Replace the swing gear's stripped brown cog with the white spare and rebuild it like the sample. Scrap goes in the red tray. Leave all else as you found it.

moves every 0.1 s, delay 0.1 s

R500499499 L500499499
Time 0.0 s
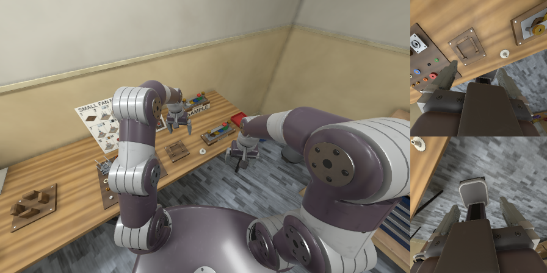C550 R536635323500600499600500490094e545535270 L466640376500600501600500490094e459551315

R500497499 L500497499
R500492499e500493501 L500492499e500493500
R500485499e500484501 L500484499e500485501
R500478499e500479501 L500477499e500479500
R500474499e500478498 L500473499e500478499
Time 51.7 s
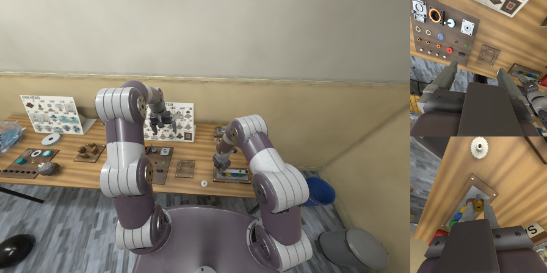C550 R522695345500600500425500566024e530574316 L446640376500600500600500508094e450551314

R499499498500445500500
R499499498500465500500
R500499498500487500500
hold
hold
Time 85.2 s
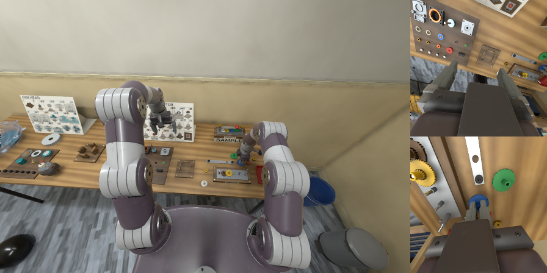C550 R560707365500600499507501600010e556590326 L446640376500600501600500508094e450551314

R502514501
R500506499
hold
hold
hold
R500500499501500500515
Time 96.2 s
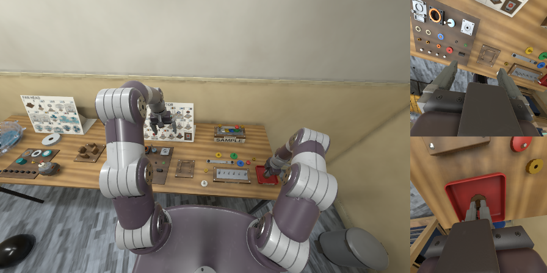C550 R599708343500600500506500600010e583589316 L446640376500600501600500508094e450551315

R500499500
hold
hold
hold
R500499499500500500513
hold
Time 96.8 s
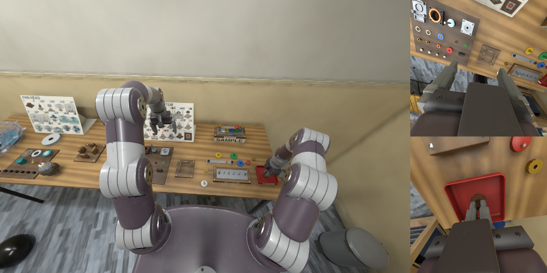C550 R599708343499600500506500600010e583588315 L446640376500600500600500508094e450551315

hold
hold
hold
R499490499
R498479498
R486473497
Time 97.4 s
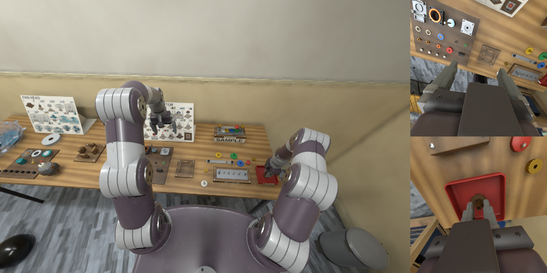C550 R599706343499600500506500600023e583587315 L445640376500600500600500508094e450551314

R472472495
R459476494500500500500
R451482493500500500506
R447488493
R445492492
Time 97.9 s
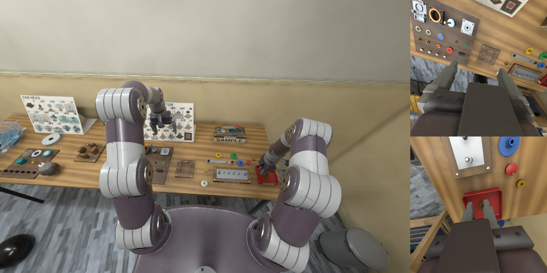C550 R586695342500600500506499600023e571574313 L446640376500600500600500508094e450551315

R445494492
R445496492
R444497492
R445498492
R445500491
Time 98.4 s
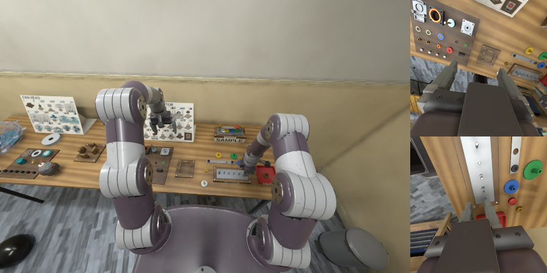C550 R555691338501600500506500600029e552569312 L446640376500600500600500508094e450551315

R445501491
R445502492
R445504492
R445506491
R445507492
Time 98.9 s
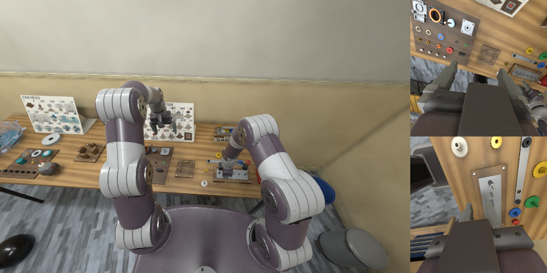C550 R526692334501600500506500600029e532569310 L446640376500600500600500508094e450551315

R447510492
R450513492
R463516494
R478517496
R491512497
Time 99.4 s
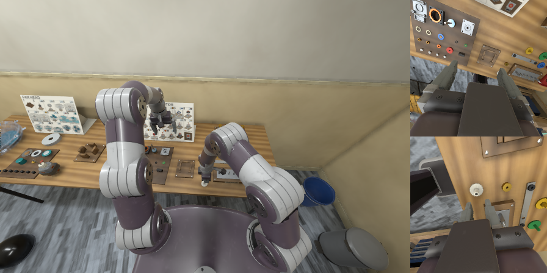C550 R501698331501600500506500600029e515576308 L446640376500600500600500508094e451551315

R498505498
hold
hold
R501509500
R502518500
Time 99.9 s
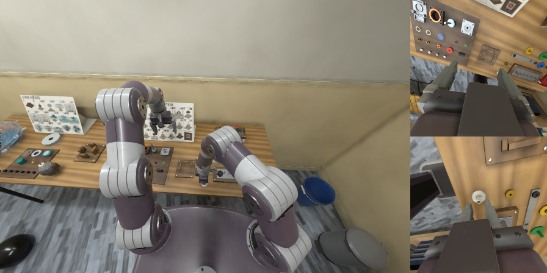C550 R498701331501600500506500600029e512579308 L446640376500600500600500508094e450551315

R502518500
R501511499500500501500
R501505499
hold
hold
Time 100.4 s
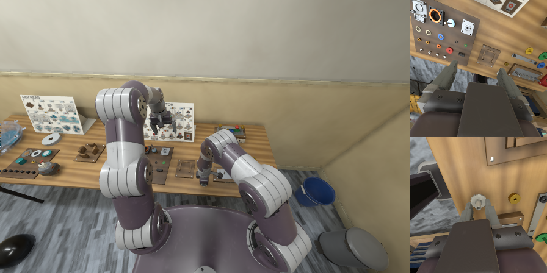C550 R498709331500600500506500600029e511586311 L446640376500600500600500508094e450551314

R501499499500500500470
hold
hold
hold
hold
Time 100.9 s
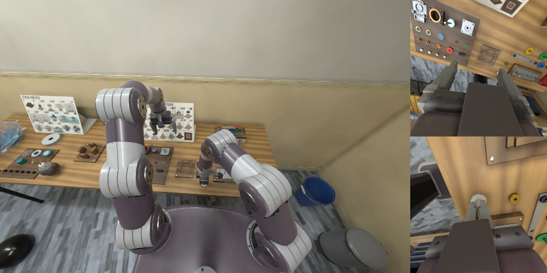C550 R498709331500600500506500600010e512586311 L446640376500600500600500508094e450551315

hold
R502487500
R505474501
R515465505
R525461509
R533463513
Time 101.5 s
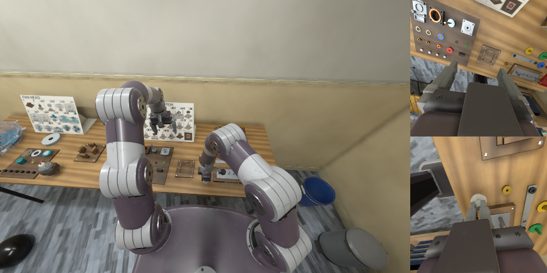C550 R503697333499600500506500600010e515578309 L446640376500600500600500508094e451551315

R538468515
R543475517
R545483518
R541498517
R533511513
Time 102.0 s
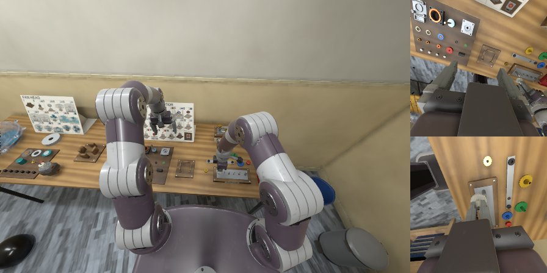C550 R523684342499600500506500600010e531566309 L446640376500600500600500508094e450551315

R520520508
R508523502501500499500
R501519499
R500512499
R500505499
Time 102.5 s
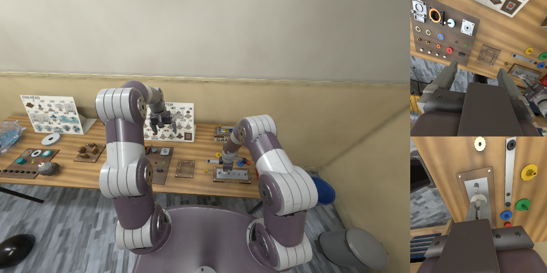C550 R530693344500600500506500600010e536573315 L446640376500600500600500508094e450551314

hold
hold
hold
R501509499
R501517499
R500517500
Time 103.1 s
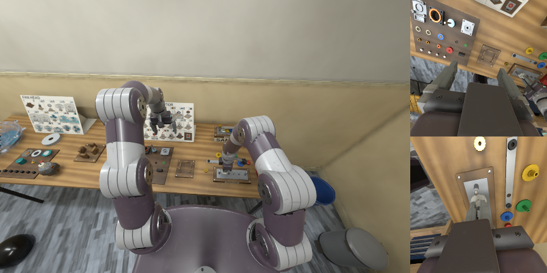C550 R530696345500600500506500600010e536575316 L446640376500600500600500508094e450551315

R500511499
R500505499
R500501499
hold
hold
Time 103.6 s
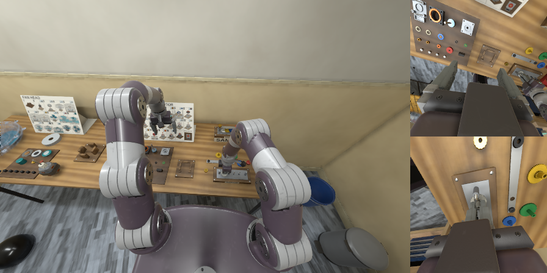C550 R530702345500600500506500600010e535580318 L446640376500600501600500508094e450551315

R500499499
hold
hold
hold
R500499500500500500515
hold
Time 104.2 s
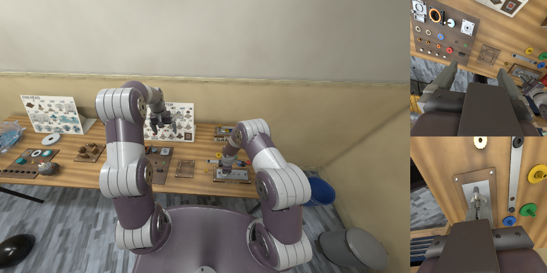C550 R530702345500600500506500600010e535580318 L446640376500600500600500508094e450551314

hold
R501500498
R501499498
R501491499
R500482501
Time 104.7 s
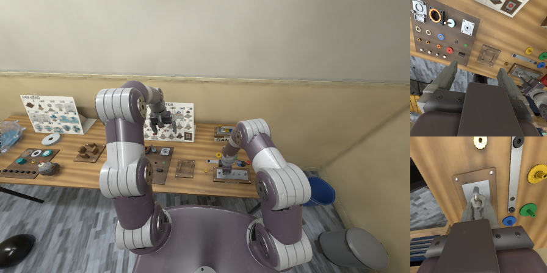C550 R530701344500600500506500600025e535580318 L446640376500600500600500508094e450551314

R498477513
R496478527500501500504
R494485539
R493493546500500500500
R493500548
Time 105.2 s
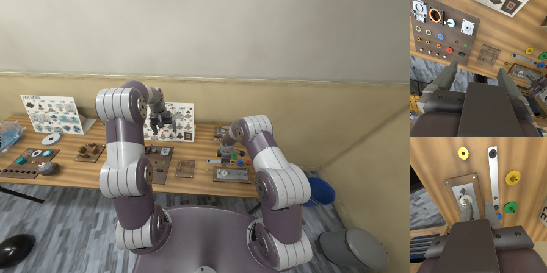C550 R528692358500600500507500600029e536576319 L446640376500600501600500508094e450551315

R493505547
R494513543
R494519539
R496521527
R498519513
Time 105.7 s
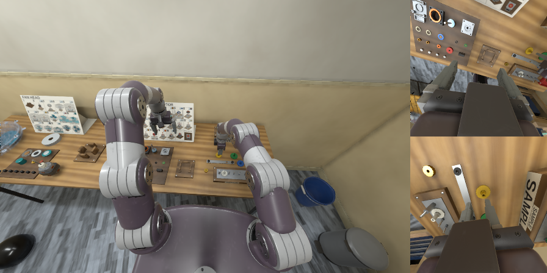C550 R525697380500600499507501600029e534594328 L446640376500600501600500508094e450551314

R500513504
hold
hold
R500499499
R500500499
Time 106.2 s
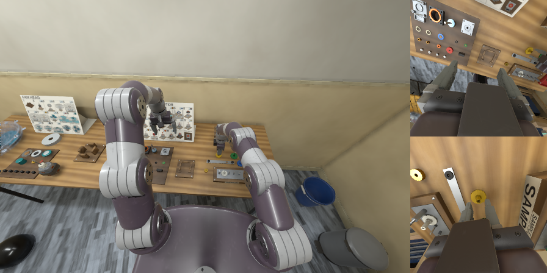C550 R524703383500600500507500600029e534601330 L446640376500600500600500508094e450551314

R500508499
R500517499
R500518499
R500513499
R501506499
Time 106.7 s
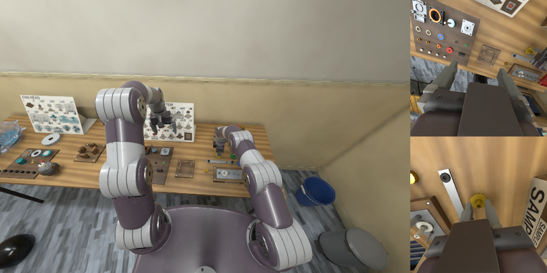C550 R524709383500600500507500600029e534607330 L446640376500600500600500508094e450551314

hold
hold
R500499499500500500470
R500499499
hold
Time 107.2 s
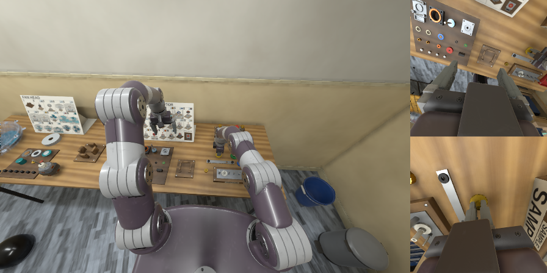C550 R524710383500600500507500600011e534608331 L446640376500600500600500508094e450551314

hold
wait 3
R502487496
R503475491
R507468480
R511466468
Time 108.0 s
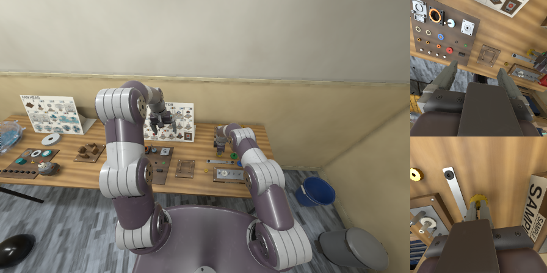C550 R525704381500600501507499600010e534602329 L446640376500600500600500508094e450551314

R514469459
R516475454
R517481451
R517486451
R517493452
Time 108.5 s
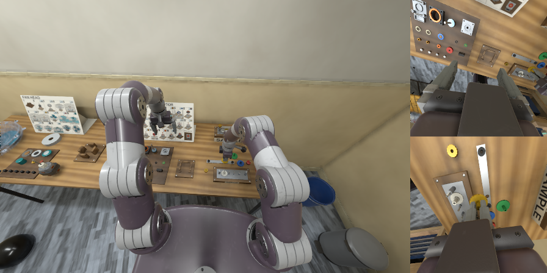C550 R532690359500600501507499600010e538578320 L446640376500600500600500508094e450551314

R515500457
R510509471
R505516487
R502516496
R500512499
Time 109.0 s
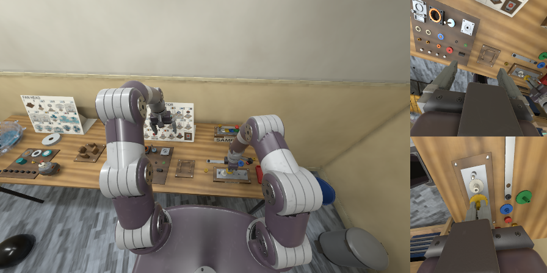C550 R537693345500600500507500600010e541572315 L446640376500600500600500508094e450551315

R500505499
hold
hold
hold
R500507499
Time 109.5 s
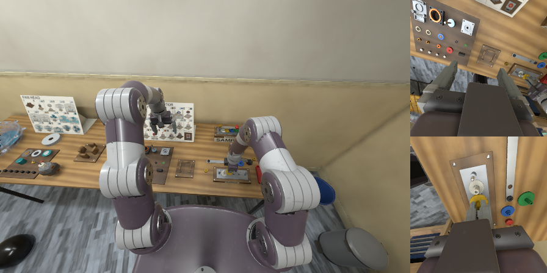C550 R537696344500600500507500600010e541575316 L446640376500600500600500508094e450551315

R500514499
R500513499
R500509499
R500504499
R500501499
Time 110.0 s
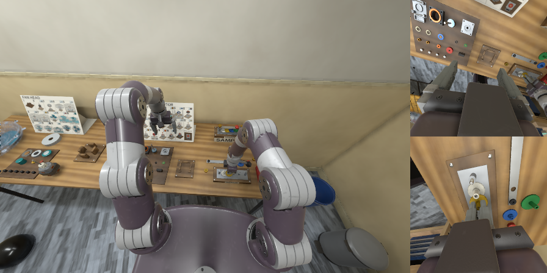C550 R537702344500600500507500600011e540579318 L446640376500600500600500508094e450551314

hold
hold
R500499500
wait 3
R500499499
hold
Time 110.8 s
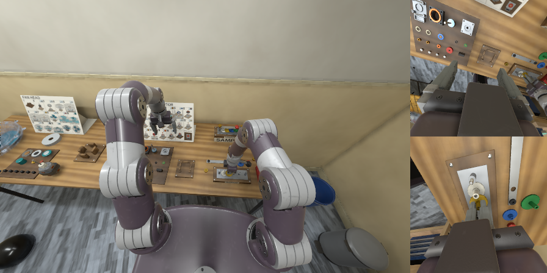C550 R537702344500600500507500600010e540579318 L446640376500600500600500508094e450551315

hold
hold
R500499499500500500515
hold
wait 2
R501497499
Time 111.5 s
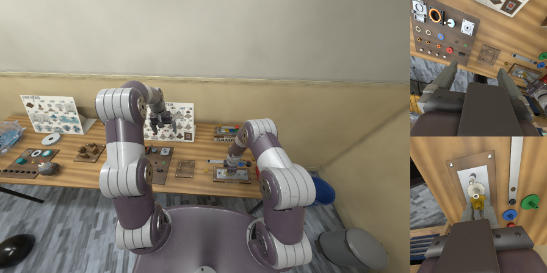C550 R537702344500600500507500600025e540579318 L446640376500600500600500508094e450551314

R502489500
R505481503500500500504
R516480513
R528485524
R536494532
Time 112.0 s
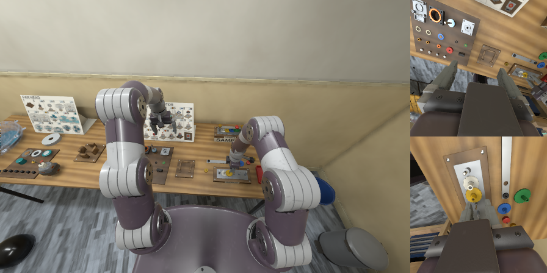C550 R540695347500600500506500600029e543575317 L446640376500600500600500508094e450551315

R538504535
R537514533
R532520527
R520521517
R510519508
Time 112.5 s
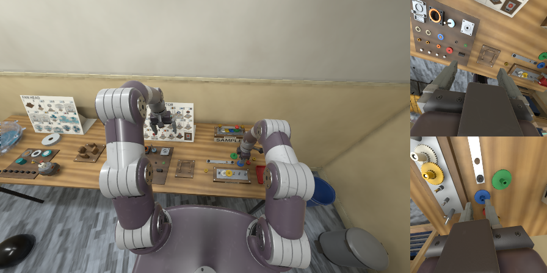C550 R560700365499600499507501600029e555585324 L446640376500600500600500508094e450551314

R503511502
hold
R500499499
hold
R500501499
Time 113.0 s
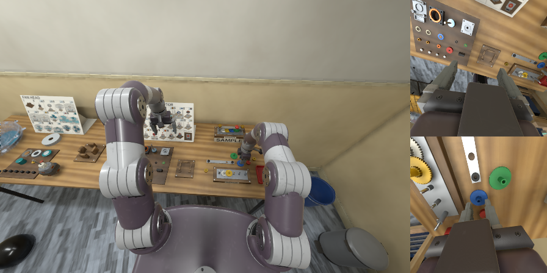C550 R561704366500600500506500600029e557590326 L446640376500600500600500508094e450551314

R500510499
R500518499
R500517499
R500510500501500500500
R500504500
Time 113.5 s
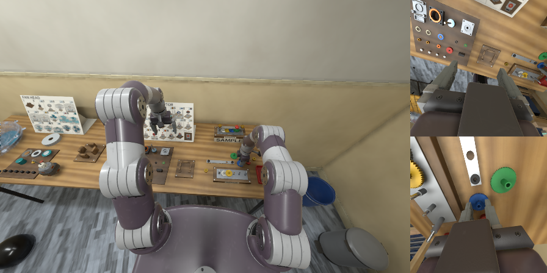C550 R561711366500600500507500600029e557595327 L446640376500600500600500508094e450551314

hold
hold
R500499499500500500470
hold
R500499499
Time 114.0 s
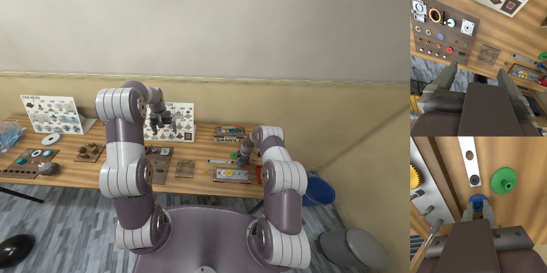C550 R561712366500600500507500600011e557596327 L446640376500600500600500508094e450551314

hold
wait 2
R499488497
R496476493
R489468484
R482465474
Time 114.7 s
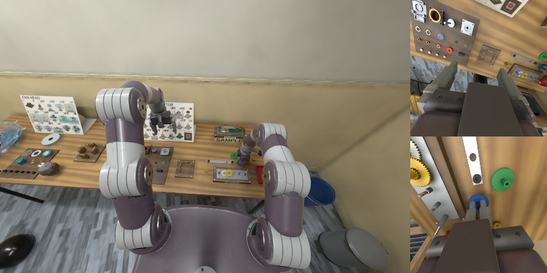C550 R560705364500600501507499600010e556591325 L446640376500600500600500508094e450551314

R477468466
R475474462
R476483464
R478491468
R486504479
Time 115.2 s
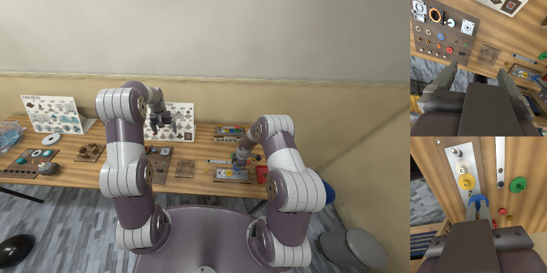C550 R549692349500600501507499600010e549573316 L446640376500600500600500508094e450551315

R494514490
R499515497
R501511499
R501505499
hold
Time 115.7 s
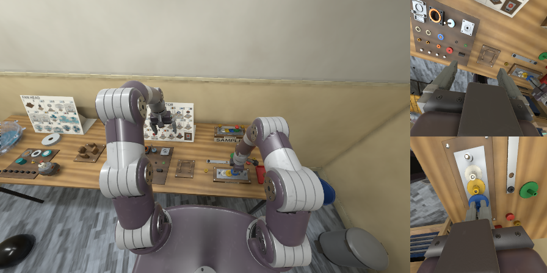C550 R545698343500600500506500600010e546575316 L446640376500600500600500508094e450551314

hold
hold
R500505499
R500510499
R500509500500499500500
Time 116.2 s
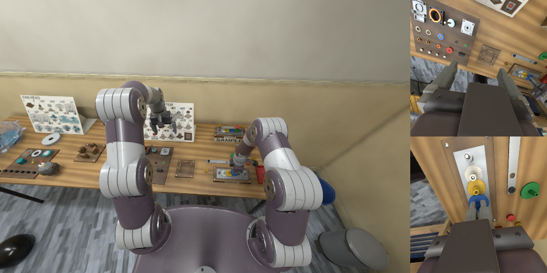C550 R545699343500600500507500600010e546577317 L446640376500600500600500508094e450551315

R499506500
R500503499
hold
hold
hold
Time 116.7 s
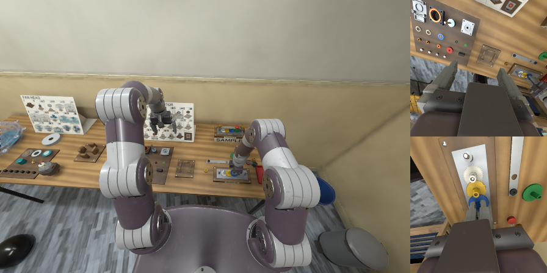C550 R545702344500600500506500600010e546579319 L446640376500600501600500508094e450551315

R500499499
hold
hold
hold
R500499499500500500515
hold
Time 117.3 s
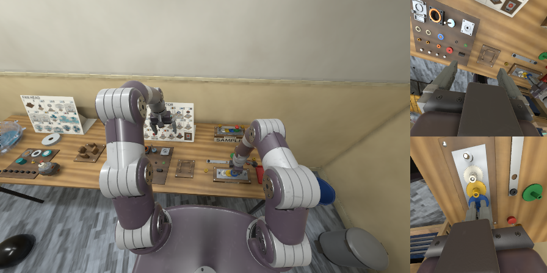C550 R545701344500600500506500600010e546579318 L446640376500600500600500508094e450551315

hold
hold
hold
R501492500
R501482502
R502477513
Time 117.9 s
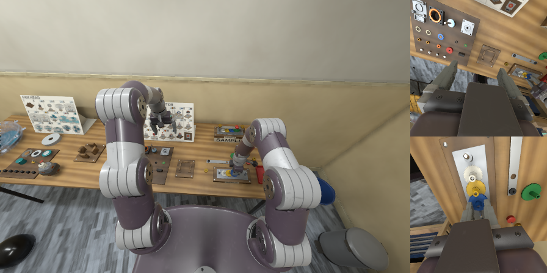C550 R545699344500600500506500600025e546578318 L446640376500600500600500508094e450551314

R504478527500500500504
R507484538
R508492544
R508500546
R508505547
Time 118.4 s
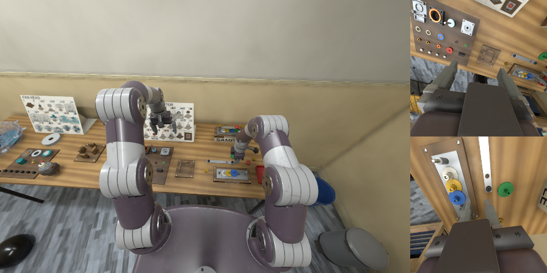C550 R548691362500600499506501600029e548577320 L446640376500600501600500508094e450551315

R508511543
R507517538
R505520526
R502519513
R501512504
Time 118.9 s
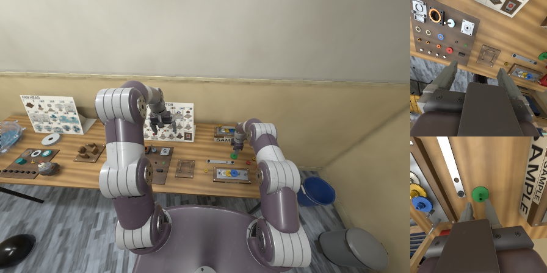C550 R552699381500600499506501600029e550594329 L446640376500600500600500508094e450551314

hold
hold
hold
R500511499
R500522499
